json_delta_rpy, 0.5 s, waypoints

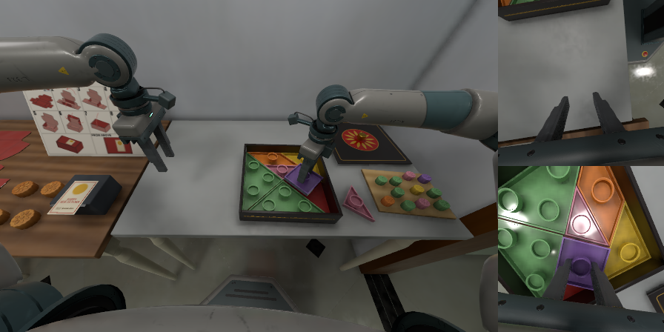R 501 -162 836, 0 0 -100, 80 -60 0, 40. L 451 275 931, 0 0 -100, -100 -3 0, 49. Base. Camera 133 6 1290, 66 5 -75, 7 -100 0

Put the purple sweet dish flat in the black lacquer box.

{"right": {"position": {"x": 2.3, "y": 0.2, "z": -18.8}, "rotation": {"roll": 0.0, "pitch": -0.1, "yaw": 0.0}, "grip": 0.19}, "left": {"position": {"x": -0.3, "y": 0.2, "z": -0.1}}, "base": {"forward": 0.0, "left": 0.1, "turn_left": 0.0}}
